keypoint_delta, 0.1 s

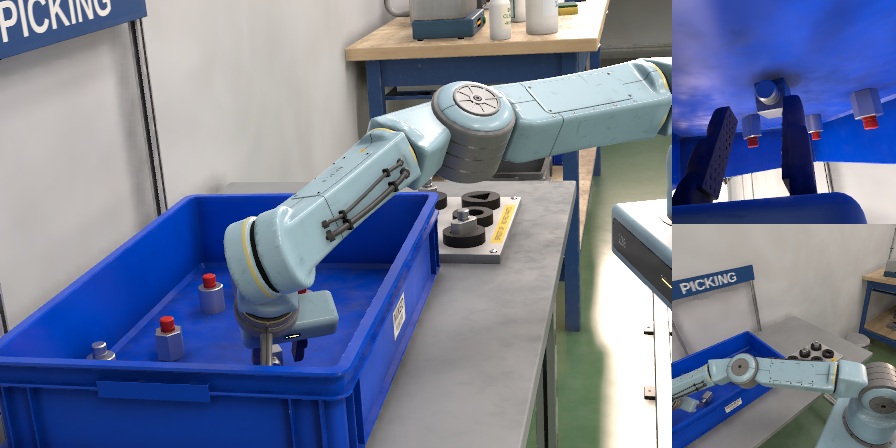R -124 491 1072, -16 82 55, -96 -1 -27, 35. Base. Camera 542, -2 30 95, 100 8 0

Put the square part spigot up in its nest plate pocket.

R500515516500499500500499500
